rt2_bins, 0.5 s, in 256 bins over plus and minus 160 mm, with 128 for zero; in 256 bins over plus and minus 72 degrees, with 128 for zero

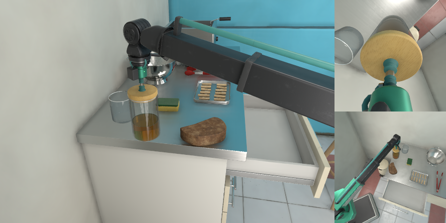R 873 376 1086, 4 1 -100, -99 -16 -4, 40. Camera 178 695 1440, 75 -44 -50, -53 -85 -4

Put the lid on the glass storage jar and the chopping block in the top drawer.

0 123 122 139 131 123 127 0
